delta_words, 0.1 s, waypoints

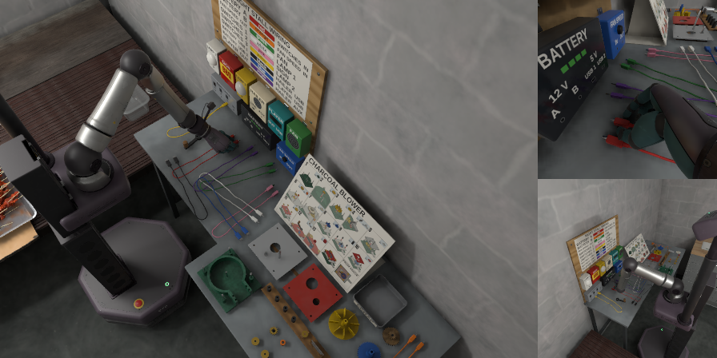R -125 1620 1107, 49 79 37, 60 0 -80, 9, tips 16 30 124, 15 64 126, 6 44 74, -10 40 66, -21 39 60. Base. Camera 1634, 1 87 50, 100 -1 0

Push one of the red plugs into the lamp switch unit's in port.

R down 2 tipaway 0t499501500i500497500m500500501r500500500l500500499 B500500500
